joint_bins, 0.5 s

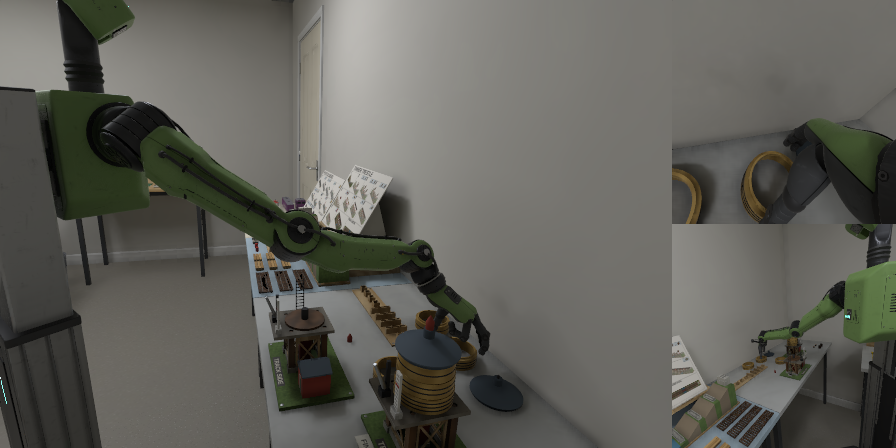R joints 37 41 36 -57 67, 518 -656 51, 10 -1 -99, 8 -100 1, 96, tips 15 -12 123, 23 105 124, 7 106 125, -10 40 66. Torso joints 751. Base. Camera -264 -889 524, 77 59 -26, 61 -79 3

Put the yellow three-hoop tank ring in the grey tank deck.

127 126 117 142 136 255 128 128 128 128 128 128 128 128 128 128 128 128 128 128 128 128
